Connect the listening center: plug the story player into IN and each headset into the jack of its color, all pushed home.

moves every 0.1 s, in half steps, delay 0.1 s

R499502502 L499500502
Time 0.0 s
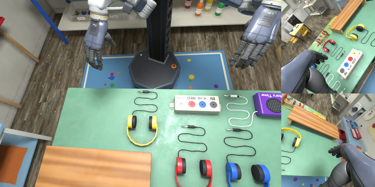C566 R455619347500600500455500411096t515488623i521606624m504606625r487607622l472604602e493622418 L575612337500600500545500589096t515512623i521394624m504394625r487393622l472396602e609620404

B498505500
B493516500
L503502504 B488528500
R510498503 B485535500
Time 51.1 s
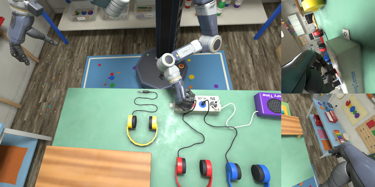C566 R401599340500600500422500437096t515488623i521606624m504606625r487607622l472604602e467597395 L547674311585542468538492592002t519467607i519443609m507455563r489457556l478458551e576667393

Lt500501500i500499500m500500499
Lt500502500i500498500
L499500502500500500500t500504500i500496500
L499502502t500505500i500495500
Lt498511499i498487499m500501505r500502504l500502504
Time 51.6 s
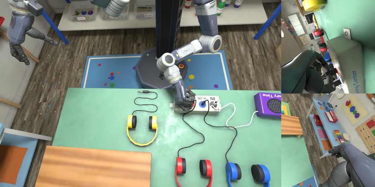C566 R401599340500600500422500437096t515488623i521606624m504606625r487607622l472604602e467597395 L547673311585542468538492592006t519469607i519441609m507455562r489457556l478458551e576667392

Lt498509501i498488499m500501509r500501504l500501503
L501502503t498505500m500501509r500502507l501502506
Li499497499m500500506r500500504l500500503
L498500504m500500504r500500503l500500503
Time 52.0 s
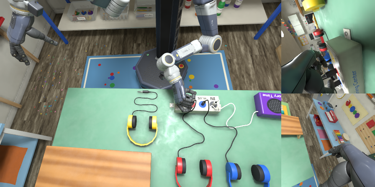C566 R401599340500600500422500437096t515488623i521606624m504606625r487607622l472604602e467597395 L547673311585542468538492592022t517479607i517428608m507456570r490459560l478460555e576667392

L482498509r500500502l500500502
L469494513499500502500
L463488515502498510500r500500502e484492474
L466482514505496521500r500500501l501500501e483490471
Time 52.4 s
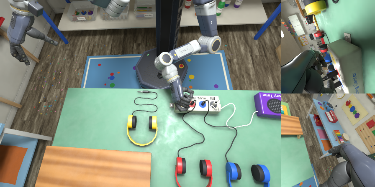C566 R401599340500600500422500437096t515488623i521606624m504606625r487607622l472604602e467597395 L543673313585542468539493592022t517479607i517428607m507456574r490459564l478460558e574666391

L474478512505494530500r500501501
L479474510505494534500
L485472508507494535500r500501501l500501501
L490470506507494535500
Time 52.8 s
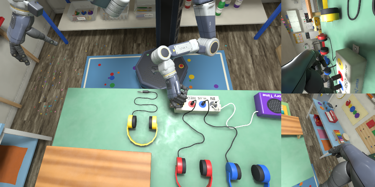C566 R401599340500600500422500437096t515488623i521606624m504606625r487607622l472604602e467597395 L536668315575560473536497593022t517479607i517428607m507456574r490460565l479460559e571665386

L494466504507494535500
L496466504508492533500l501500500
L493470505508492533500
L487476509505494534500
